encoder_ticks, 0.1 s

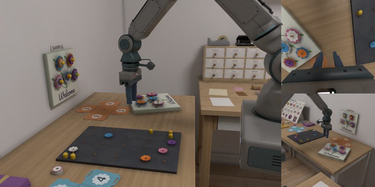R joints -4 37 -9 101 7 43 -7, 583 -19 880, 1 0 -100, 1 100 0, 33. Torso joints 500. Base. Camera 199 814 1175, 37 -89 -28, -93 -38 -2
1999,2465,1951,3195,2130,2533,1963,33,500,0,0,2048

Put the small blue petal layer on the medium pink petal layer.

1920,2470,1946,3192,2135,2532,2003,30,500,0,0,2048
